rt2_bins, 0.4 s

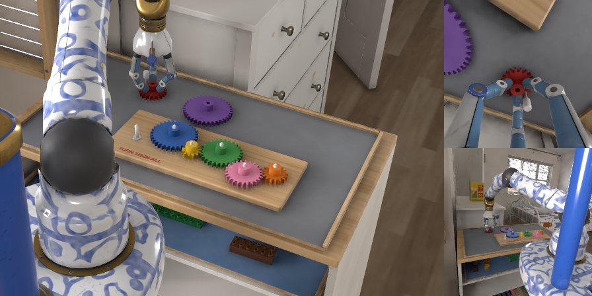R 643 195 34, -1 1 -100, 3 100 1, 20, tips 0 -19 146, 15 9 147, -15 8 147. Base. Camera -632 -517 963, 74 30 -61, 42 -91 5

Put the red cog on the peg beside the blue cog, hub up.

0 126 127 142 127 127 126 251 128 137 123 116 121 120 140 121 120 128 128 128
